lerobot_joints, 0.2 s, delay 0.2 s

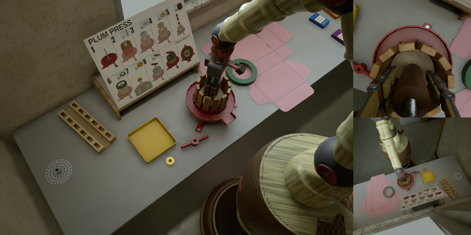R joints 44 10 34 105 1 31 -29, 370 -324 938, -1 1 -100, -26 -97 -1, 54. Torso joints 267. Base. Camera 399 301 1831, 8 -46 -88, -98 -21 2
{"j1.pos": 43.9, "j2.pos": 9.7, "j3.pos": 34.1, "j4.pos": 105.5, "j5.pos": 0.7, "j6.pos": 31.3, "j7.pos": -29.5, "grip.pos": 41, "t1.pos": 267.0, "forward.pos": 0.0, "left.pos": 0.0, "turn_left.pos": 0.0}

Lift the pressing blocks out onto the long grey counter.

{"j1.pos": 43.9, "j2.pos": 9.8, "j3.pos": 34.2, "j4.pos": 105.5, "j5.pos": 0.7, "j6.pos": 30.9, "j7.pos": -29.6, "grip.pos": 26, "t1.pos": 267.0, "forward.pos": 0.1, "left.pos": -0.3, "turn_left.pos": 0.0}
